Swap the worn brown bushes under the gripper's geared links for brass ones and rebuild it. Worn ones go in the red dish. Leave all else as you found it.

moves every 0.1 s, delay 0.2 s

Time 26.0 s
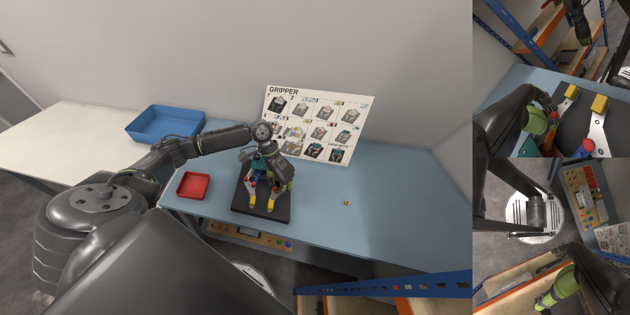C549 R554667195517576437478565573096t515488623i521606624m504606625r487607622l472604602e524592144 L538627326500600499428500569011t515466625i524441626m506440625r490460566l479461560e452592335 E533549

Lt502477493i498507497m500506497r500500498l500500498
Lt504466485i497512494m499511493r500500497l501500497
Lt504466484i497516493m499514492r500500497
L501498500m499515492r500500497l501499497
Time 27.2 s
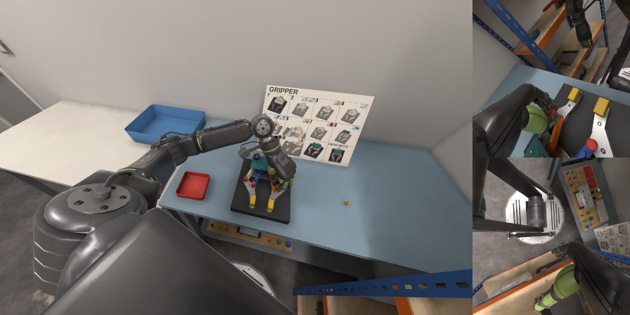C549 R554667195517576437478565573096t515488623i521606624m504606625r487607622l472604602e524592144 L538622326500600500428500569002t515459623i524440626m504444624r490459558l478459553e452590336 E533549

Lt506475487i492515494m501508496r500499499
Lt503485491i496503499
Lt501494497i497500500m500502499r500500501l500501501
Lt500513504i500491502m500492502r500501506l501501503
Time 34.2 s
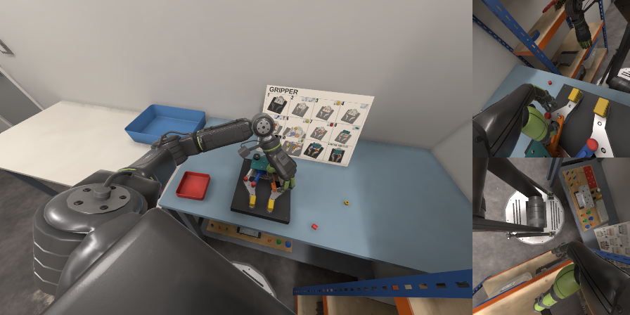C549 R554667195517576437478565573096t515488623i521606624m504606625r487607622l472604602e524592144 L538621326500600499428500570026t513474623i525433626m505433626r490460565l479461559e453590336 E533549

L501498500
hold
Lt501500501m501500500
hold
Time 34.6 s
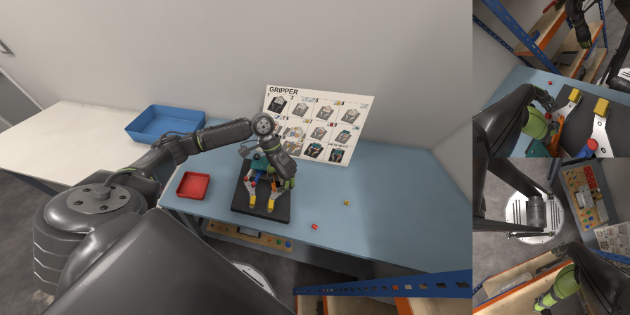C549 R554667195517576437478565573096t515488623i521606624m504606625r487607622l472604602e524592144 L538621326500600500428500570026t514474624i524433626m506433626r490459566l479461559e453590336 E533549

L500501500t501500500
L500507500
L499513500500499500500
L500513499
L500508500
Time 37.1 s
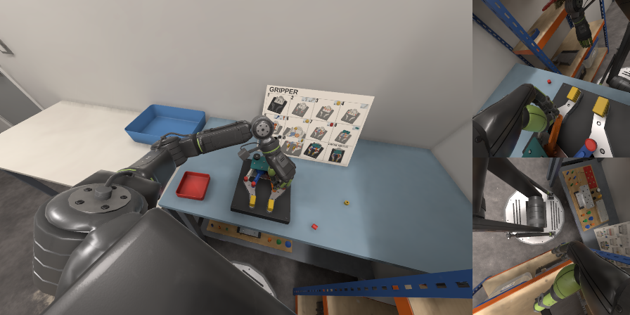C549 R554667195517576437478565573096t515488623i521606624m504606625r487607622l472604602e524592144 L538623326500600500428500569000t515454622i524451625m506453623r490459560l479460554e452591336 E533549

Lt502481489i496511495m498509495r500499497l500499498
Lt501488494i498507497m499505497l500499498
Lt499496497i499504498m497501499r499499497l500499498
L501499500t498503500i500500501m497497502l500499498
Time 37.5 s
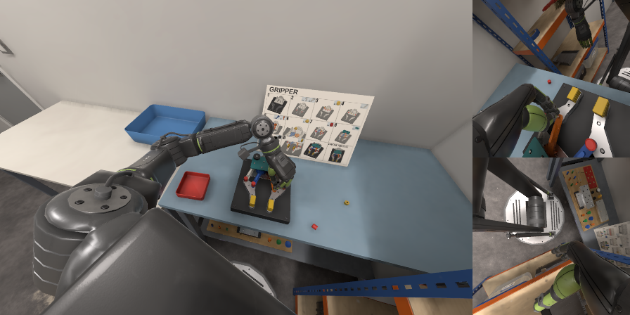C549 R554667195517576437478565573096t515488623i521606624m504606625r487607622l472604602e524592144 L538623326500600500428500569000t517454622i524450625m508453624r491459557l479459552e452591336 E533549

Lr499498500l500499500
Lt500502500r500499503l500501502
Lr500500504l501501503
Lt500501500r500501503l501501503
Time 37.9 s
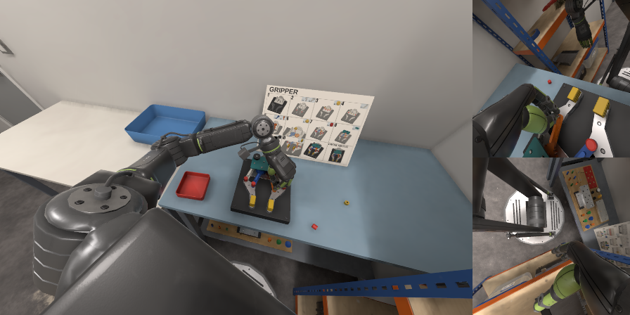C549 R554667195517576437478565573096t515488623i521606624m504606625r487607622l472604602e524592144 L538623326500600500428500569000t515457622i525449626m505451625r490458555l478458550e452591336 E533549

L500498499r500501502l501501502
L500496499
L500496500t502485494i497508497m500507496r500500501l500500501
L500496500t504471484i495515492m499515490
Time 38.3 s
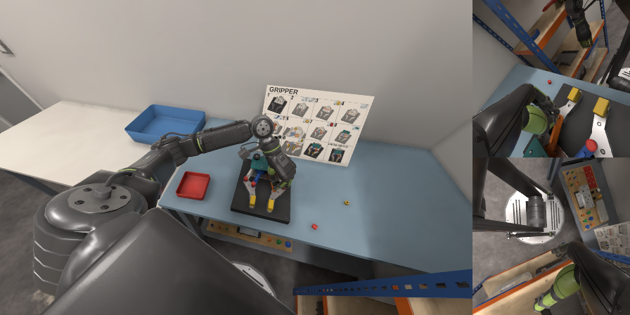C549 R554667195517576437478565573096t515488623i521606624m504606625r487607622l472604602e524592144 L538622326500600500428500569000t515458622i525450626m505450626r490459559l479460554e452591336 E533549

L500497500t505468481i494517491m499516489r500499498l500499498
Lt504478488i498514494m498511493
Lt502485492i502511496m497507496r500499497
Lt500494496i500505498m496502499r500499498l500499498
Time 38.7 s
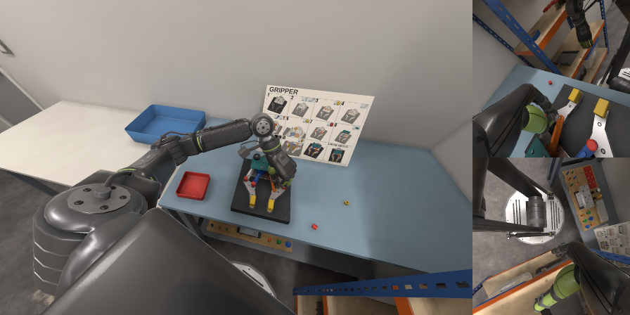C549 R554667195517576437478565573096t515488623i521606624m504606625r487607622l472604602e524592144 L538621326500600500428500569000t516454621i521449625m507452624r490458559l478459553e452590336 E533549

Lt499499498i499501500m497500500
Lt500505500i500496501m500495501r500501501l500501501
Lt499515503i500488502m501486503r500502504l500501503
Lt499521503i501483502m501480503r500501506l501503506
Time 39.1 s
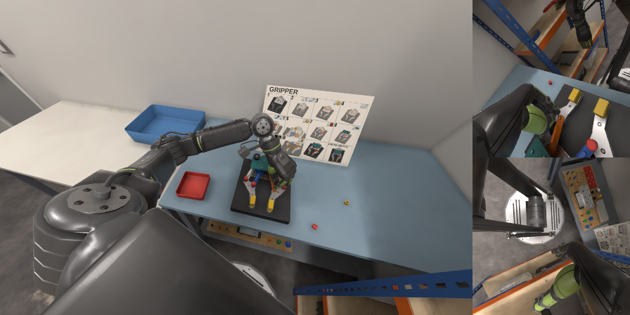C549 R554667195517576437478565573096t515488623i521606624m504606625r487607622l472604602e524592144 L538621326500600500428500569000t515454619i526449626m504452624r490457557l478458551e452590336 E533549

Li502482502r500501504l501502506
Lt500508501i500488500m501492500
Lt500502501i500490499m501498499r500500502
Li499495498r500500502l500500502
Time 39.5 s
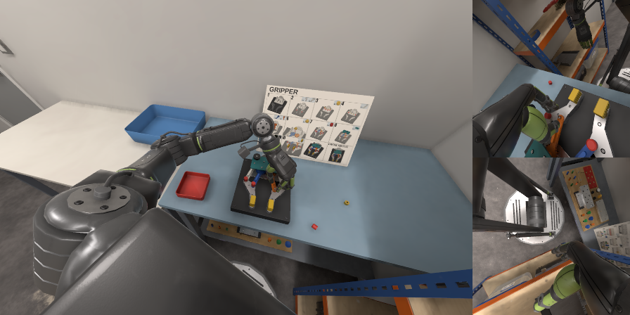C549 R554667195517576437478565573096t515488623i521606624m504606625r487607622l472604602e524592144 L538621326500600500428500569025t514474622i526436629m505433627r490459562l479461558e452590336 E533549

Li499500498r500500502
Lt500499501m501501500r500500502
hold
L500499500i500501500
L500498500t501499500i499501499m500501499r500501501
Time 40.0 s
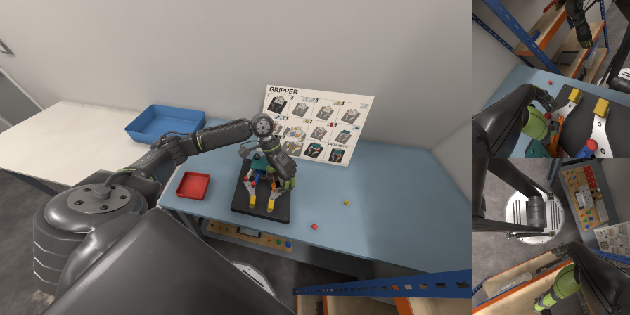C549 R554667195517576437478565573096t515488623i521606624m504606625r487607622l472604602e524592144 L538621326500600500428500569027t514474624i524432626m506433626r490459565l478461560e452590336 E533549

hold
hold
hold
L501497500
L501494500
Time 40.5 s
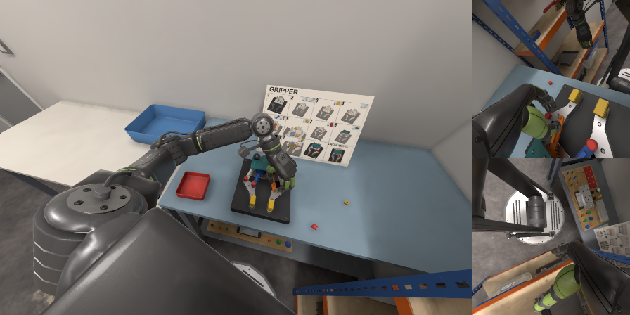C549 R554667195517576437478565573096t515488623i521606624m504606625r487607622l472604602e524592144 L538621326500600500428500569025t515474624i523433625m506434625r490460566l478461560e452590336 E533549

hold
L500498500
hold
hold
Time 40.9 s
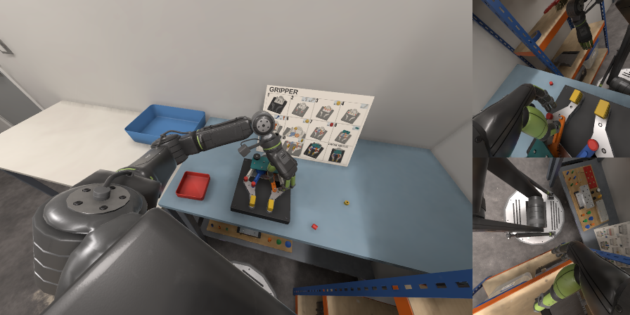C549 R554667195517576437478565573096t515488623i521606624m504606625r487607622l472604602e524592144 L538619326500600499428500569025t515474624i523433625m506434625r490460566l478461560e453589337 E533549

Lt500501501i501498501
Lt499509502i499489503m499507496
Lt499522502i496475502m499519478
Lt500531499i494469498m500520462
Lt501528497i494475496m500513462
Lm501504475
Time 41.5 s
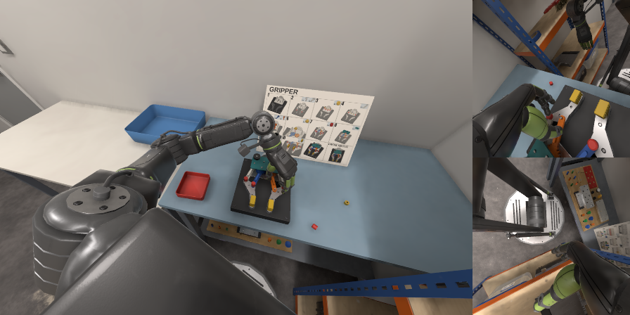C549 R554667195517576437478565573096t515488623i521606624m504606625r487607622l472604602e524592144 L538619326500600500428500569043t514489627i521413628m506449609r490460566l478461560e453589337 E533549

Li497495498m501500488
hold
Lm500500498
hold
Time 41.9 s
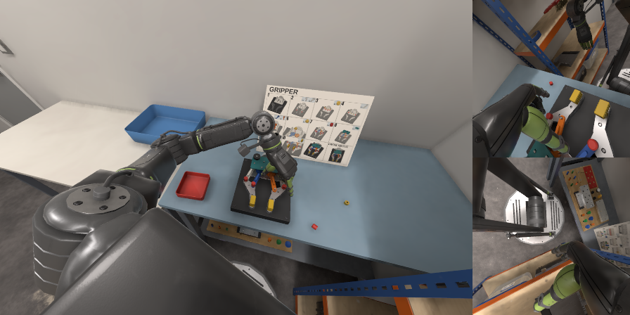C549 R554667195517576437478565573096t515488623i521606624m504606625r487607622l472604602e524592144 L538619326500600500428500569071t515512623i515395624m506456575r490460566l478461560e453589337 E533549

L501499499500499500500t500492501i500516502
L504497497499495501500t500489501i500518502
L508495494497490503500t500486501i500515501
L511496491494484504500t500488500i500512500
L515497489492479505500t500488500i500511500
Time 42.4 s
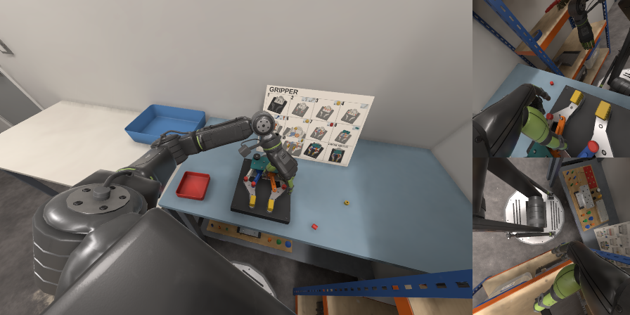C549 R554667195517576437478565573096t515488623i521606624m504606625r487607622l472604602e524592144 L539619325499600499426500567057t515504624i515408625m506457574r490460566l478461560e453589337 E533549

L518498486490474506500t500488500i500511500
L521499483488470505500t500489500i500512500
L521500482486469503500t500490500i500505500e503508496
L520500482486468502500t500491500i500506500e501510494
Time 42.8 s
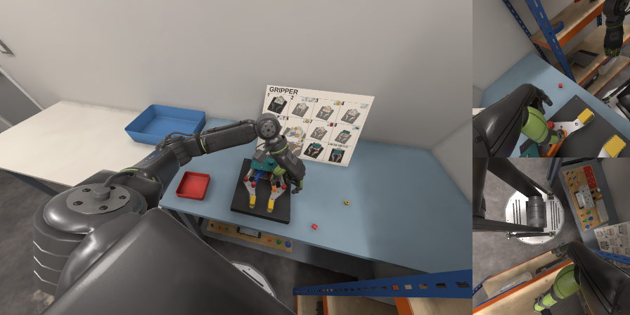C549 R554667195517576437478565573096t515488623i521606624m504606625r487607622l472604602e524592144 L545618320494599487409500541034t515489625i515423626m506457574r490460566l478461560e456591336 E533549

L519499484486468501500t500500499i500504499
L519499483486468499500t501488497i502518496m500500498r500499498l501499498
L518500482486468497500t500496500i500502500m500499500r500499500l501500500
L518503482486468495500m500500501
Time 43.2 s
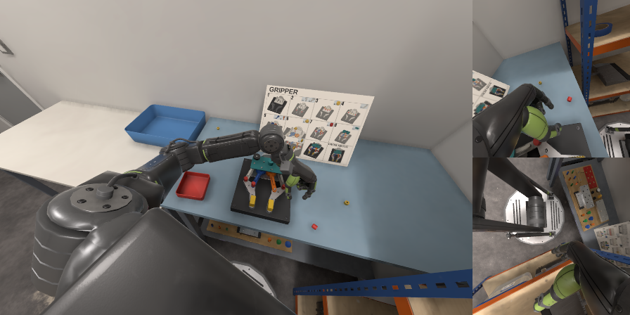C549 R554667195517576437478565573096t515488623i521606624m504606625r487607622l472604602e524592144 L554618312502594465400500495020t515479624i515431625m506457574r490460566l478461560e458595333 E533549

L518509482487469494500t500496500i500502500m500500501r499500500l499500500
L515517483489472494500t499500500i499497500l499500500
L511526487492478495500
L508530492495486496500l501500500
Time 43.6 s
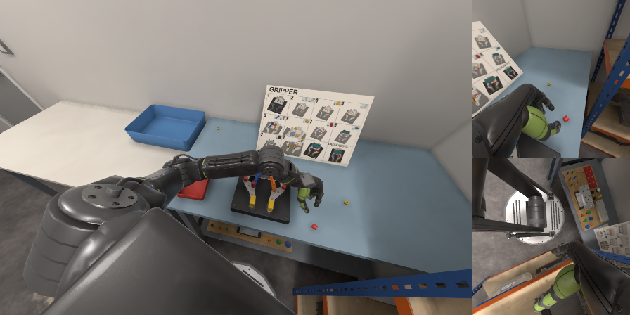C549 R554668195517576437478565573096t515488623i521606624m504606625r487607622l472604602e524592144 L564620303531583454416500445010t516472624i516438625m506457574r490459566l478461559e458610321 E533549

L504528497498493498500r501500501
L501522499
L500514500500499500500
L500508501
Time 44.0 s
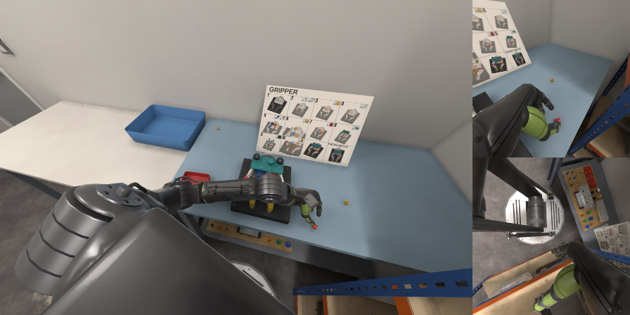C549 R554668195517576437478565573096t515488623i521606624m504606625r487607622l472604602e524592145 L567631300542579455428500431014t515474624i515433625m506457574r490460566l479461559e457617313 E533549

hold
L500501501
hold
hold
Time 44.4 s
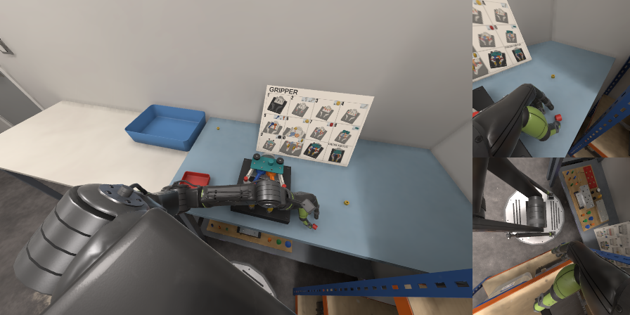C549 R554668195517576437478565573096t515488623i521606624m504606625r487607622l472604602e524592145 L567635300543579456428500430014t515474624i515433625m506457574r490460566l479461559e455618311 E533549

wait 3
L501499501
hold
hold
L501503499
L503507498
L503509497
L502508497
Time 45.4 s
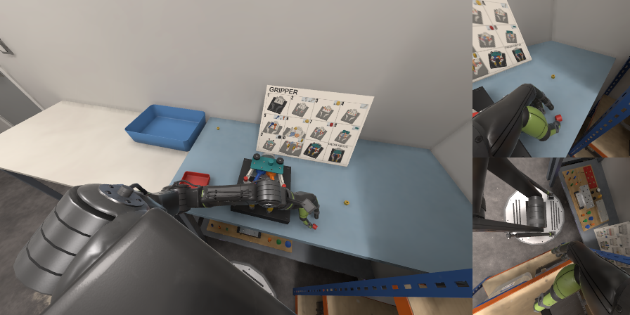C549 R554668195517576437478565573096t515488623i521606624m504606625r487607622l472604602e524592145 L567636300543579456428500430014t515474624i515433625m506457574r490460566l479461559e456618311 E533549

L502507498
L502505498
L502503498
L502502499t500496500i500504500
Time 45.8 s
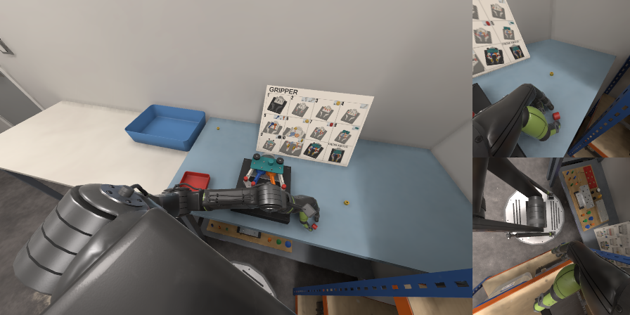C549 R554668195517576437478565573096t515488623i521606624m504606625r487607622l472604602e524592145 L568640298543579456428500430014t515474624i515433625m506457574r490460566l479461559e456620308 E533549

hold
L501501500t500496500i500504500
L500500500t500497500i500504500
Lt500497500i500504500
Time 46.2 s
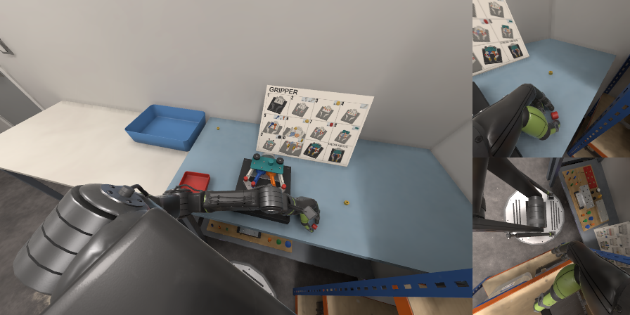C549 R554668195517576437478565573096t515488623i521606624m504606625r487607622l472604602e524592145 L569641298543579456428500430009t515470624i515436625m506457574r490460566l479461559e457620308 E533549

Lt500497500i500504500
Lt500497500i501504500
Lt500499500i500501500
Lt501495498i501505498m500500499r500500498l500500499
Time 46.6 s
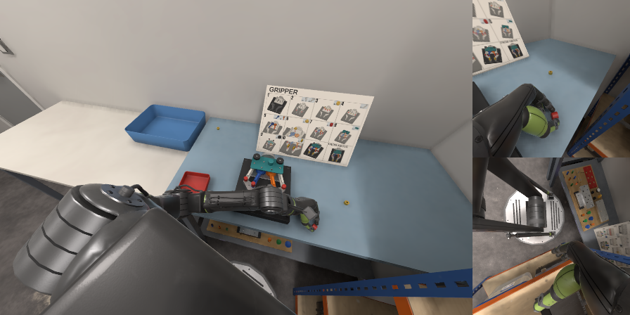C549 R554668195517576437478565573096t515488623i521606624m504606625r487607622l472604602e524592145 L569641298543579456428500430005t515468624i515440626m506457574r490460566l479461559e457620308 E533549

Lt501493498i501507498m500500497r500500497l500500497
Lt501492498i501508498l501500497
L500497501m500500497r500500497
L500493501m500500497r499500497l501499498
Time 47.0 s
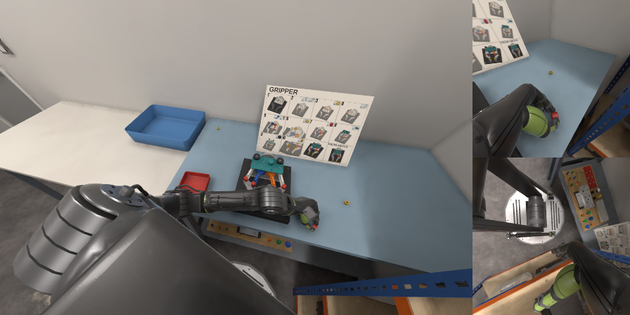C549 R554668195517576437478565573096t515488623i521606624m504606625r487607622l472604602e524592145 L569641298543579456428500430003t515467624i516441625m506456572r491460564l479461557e457620308 E533549

L500489501t500495499i501506498m500500497l500500498
L501486500t500497499i500503499m500500497r500500497l500500498
L501491500r500499498l500499499
Li500502499
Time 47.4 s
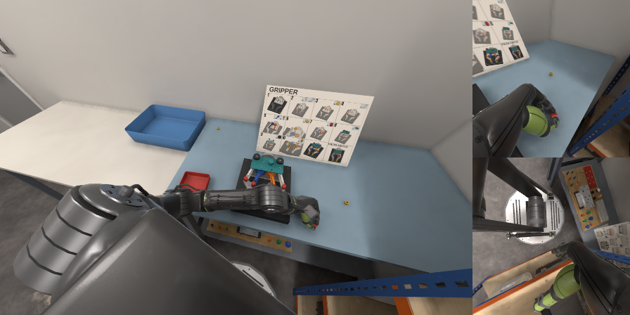C549 R554668195517576437478565573096t515488623i521606624m504606625r487607622l472604602e524592145 L569637298543579456428500430001t515465624i516443625m506456568r490460561l479461555e458620309 E533549

L500499501r500499500
hold
hold
L501497500502502502500
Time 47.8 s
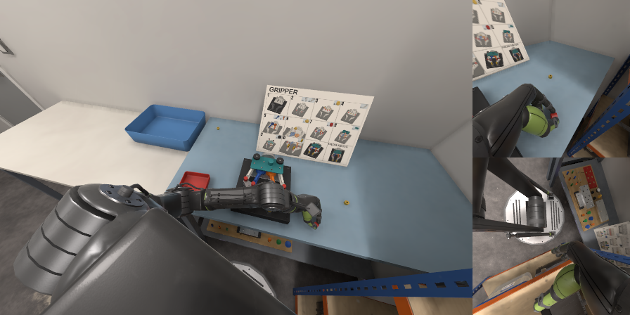C549 R554668195517576437478565573096t515488623i521606624m504606625r487607622l472604602e524592145 L569636298543579456428500430001t515465624i516442625m506456567r490459560l479459554e458620309 E533549

L504495499505505505500
L507494498509508507500
L508495498512510509500
L510496497515513511500e532482520
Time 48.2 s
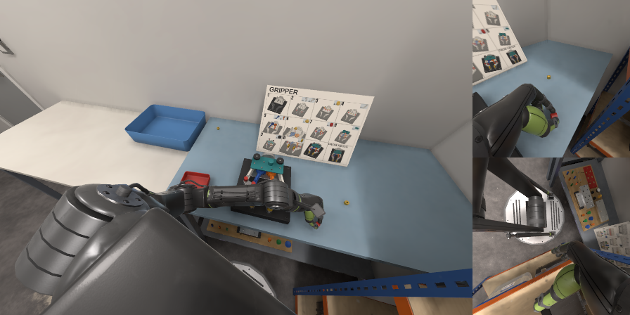C549 R554668195517576437478565573096t515488623i521606624m504606625r487607622l472604602e524592145 L570635297537583458425500434001t515465624i516442625m506456567r490459560l479459554e461618311 E533549

L512496497518516513500
L513496496521517513500
L512497495522517511500
L511498495523517509500
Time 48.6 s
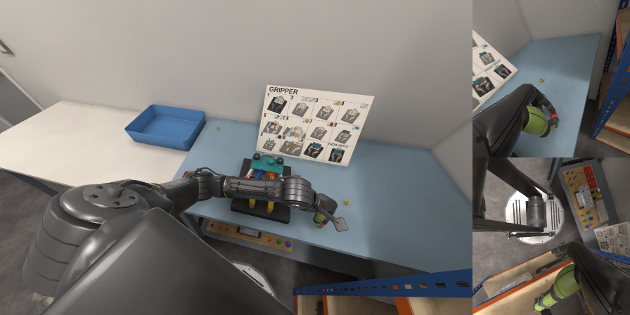C549 R554667195517576437478565573096t515488623i521606624m504606625r487607622l472604602e523592144 L574633296511597478411500454001t515465624i516442625m506456567r490459560l479459554e478609320 E533549

L511499494523517508500
L510499494523516506500
L510500495524516505500
L509501495524517503500
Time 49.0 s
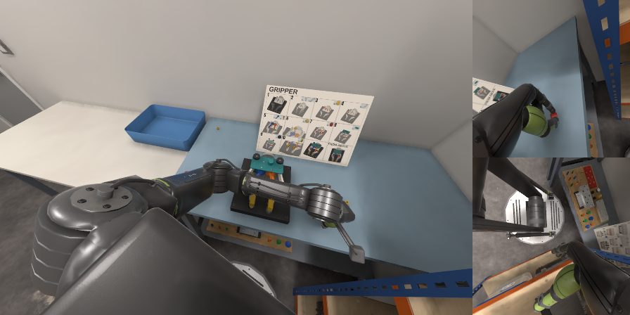C549 R554667195517576437478565573096t515488623i521606624m504606625r487607622l472604602e523592145 L578633295497599512402500478001t515465624i516442625m506456567r490459560l479459554e491601322 E533549

L509501494524517501500
L508502495524516500500
L507503496523516499500
L506505496520514497500
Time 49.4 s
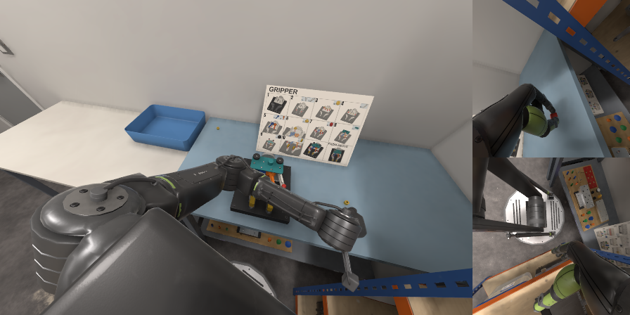C549 R554667195517576437478565573096t515488623i521606624m504606625r487607622l472604602e523592145 L583634295502588547400500503001t515465624i516442625m506456567r490459560l479459554e499596321 E533549

L505505497517512497500e505494500
L503506497513510497500e504495501
L502506499510508497500
L501507500507505498500
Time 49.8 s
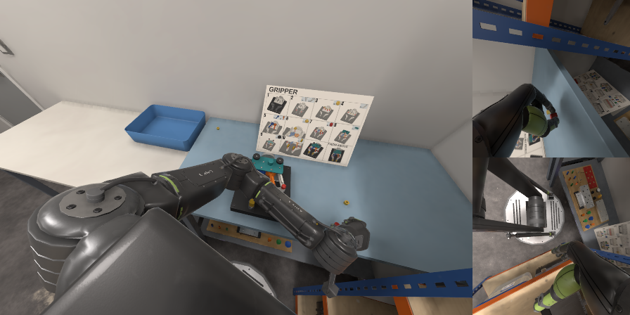C549 R554668195517576437478565573096t515488623i521606624m504606625r487607622l472604602e523592145 L586635294515572567403500522001t515465624i516442625m506456567r490459560l479459554e502593321 E533549

L501506500504503499500
hold
hold
hold
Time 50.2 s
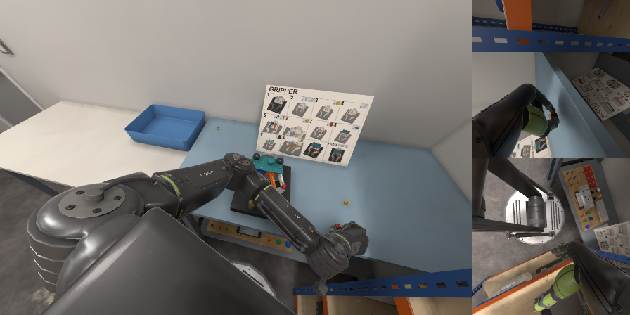C549 R554667195517576437478565573096t515488623i521606624m504606625r487607622l472604602e523592145 L587638294521567571404500528001t515465624i516442625m506456567r490459560l479459554e502594320 E533549

hold
hold
L498499502
hold
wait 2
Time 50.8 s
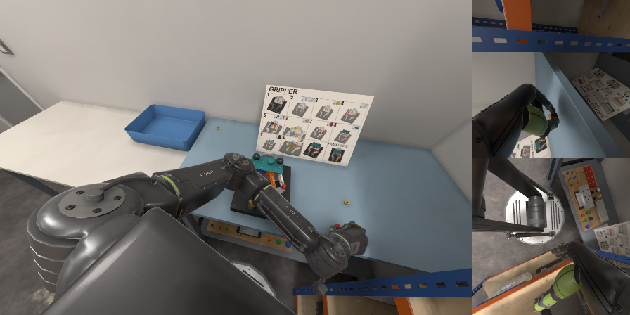C549 R554667195517576437478565573096t515488623i521606624m504606625r487607622l472604602e523592145 L586638294521567571404500528001t515465624i516442625m506456567r490459560l479459554e502594321 E533549

L500501500
L500503500
L500504500
L499504501
L499504501
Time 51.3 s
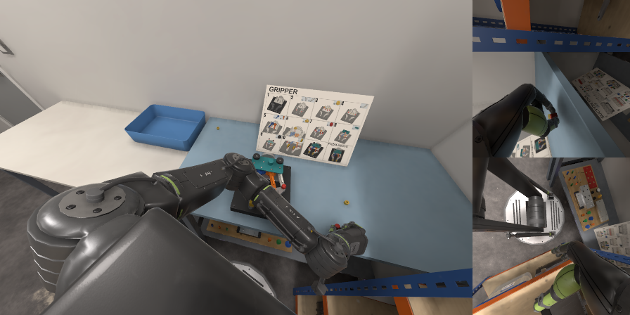C549 R554667195517576437478565573096t515488623i521606624m504606625r487607622l472604602e523592145 L587638294521567571404500528001t515465624i516442625m506456567r490459560l479459554e502594320 E533549

L499504501
L500503500
hold
hold
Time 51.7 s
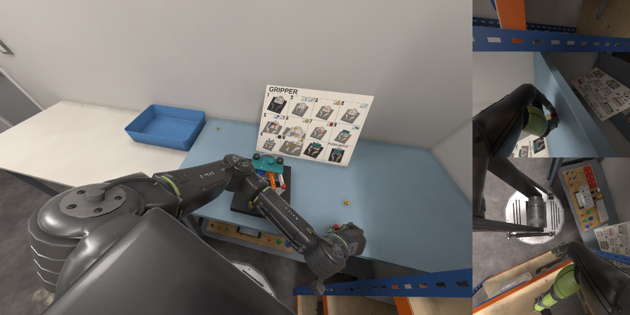C549 R554667195517576437478565573096t515488623i521606624m504606625r487607622l472604602e523592145 L587640294521567571404500528001t515465624i516442625m506456567r490459560l479459554e501595320 E533549

hold
L499500501
L499501501
hold
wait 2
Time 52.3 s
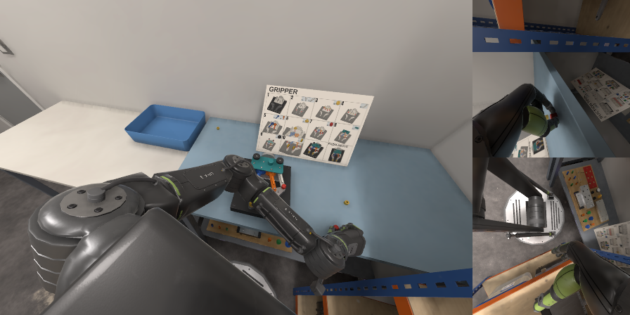C549 R554667195517576437478565573096t515488623i521606624m504606625r487607622l472604602e523592145 L587641294521567571404500528001t515465624i516442625m506456567r490459560l479459554e501595320 E533549

L499500501
L499501501
hold
hold
Lt501498500m500500501
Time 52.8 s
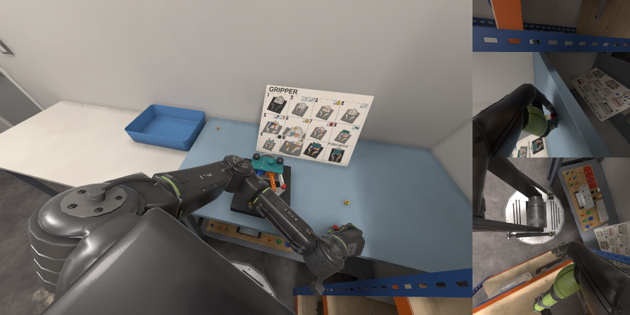C549 R554667195517576437478565573096t515488623i521606624m504606625r487607622l472604602e523592145 L587641294521567571404500528001t515465624i516442625m506456567r490459560l479459554e501596320 E533549

Lt500499500i500501500
Lt500501500i500499500m500500499
Lt500503500i499497500m500500499
Lt500504500i499495500
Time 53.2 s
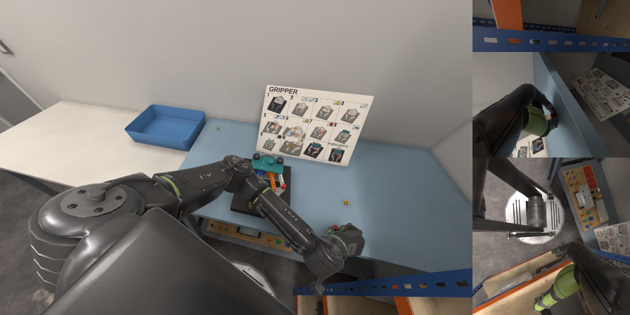C549 R554667195517576437478565573096t515488623i521606624m504606625r487607622l472604602e523592145 L587641294521567571404500528002t515466624i516442625m506456568r490459560l479459554e501596320 E533549

hold
hold
Lt501502500
Li500499500
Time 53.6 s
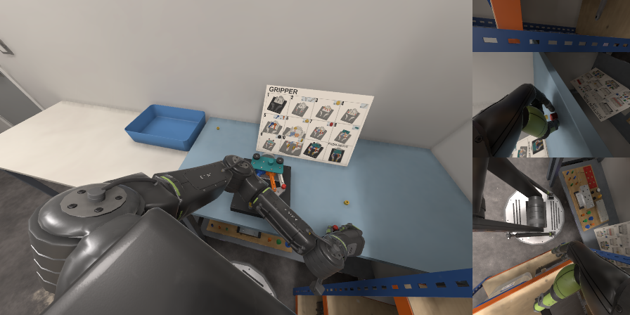C549 R554667195517576437478565573096t515488623i521606624m504606625r487607622l472604602e523592145 L587641294521567571404500528008t514469624i515437625m506456567r490459560l479459554e501596320 E533549

L500498499
L499497497
L497493494t501500500m500500501r500500501l500500501
L496490491i500499500m500500502r500500502l500500502e501504495
L497490492t500501500m500499504r500500503l500500503e499507494
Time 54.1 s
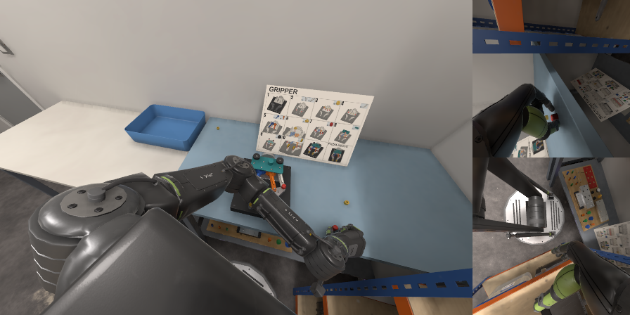C549 R554667195517576437478565573096t515488623i521606624m504606625r487607622l472604602e523592145 L586641293521567571404500528009t515471624i515437625m506456567r490459560l479459554e501596319 E533549

L498493494i500499500r500500503l500500502e499508494
Lm500500502l500500502
Lm500500502r500500502
hold
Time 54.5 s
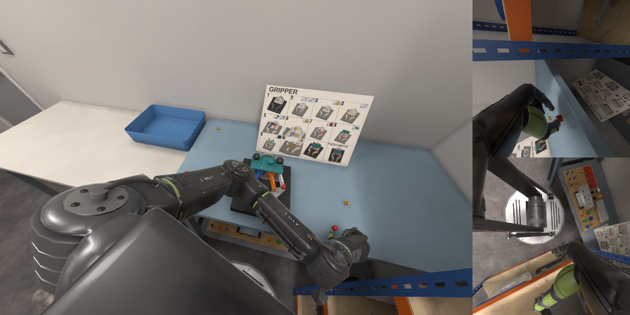C549 R554667195517576437478565573096t515488623i521606624m504606625r487607622l472604602e523592145 L585637289521567571404500528011t515471624i515435625m507456571r490459564l478460557e501598317 E533549

L499499501m500500502l500501501
L499498501r500501501
L499496501498500501500
L500493502494500502500m500501501l501500501
L500492503490500503500
